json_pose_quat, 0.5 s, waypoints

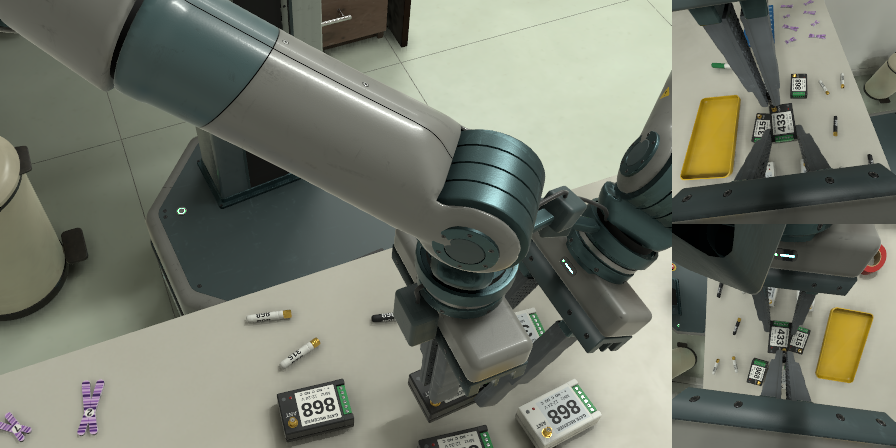R 716 -136 926, 0 0 -100, 100 -7 0, 7. L 705 -83 878, -2 -57 -82, -100 3 0, 44. Camera 952 -348 1582, -53 25 -81, 44 90 -1
{"right": {"position": [0.716, -0.136, 0.926], "rotation": [0.002, -0.731, -0.682, 0.000], "gripper": 0.007}, "left": {"position": [0.705, -0.083, 0.878], "rotation": [0.215, 0.665, -0.685, 0.207], "gripper": 0.044}}

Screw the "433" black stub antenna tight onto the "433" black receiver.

{"right": {"position": [0.715, -0.136, 0.930], "rotation": [0.004, -0.731, -0.682, -0.003], "gripper": 0.040}, "left": {"gripper": 0.034}}
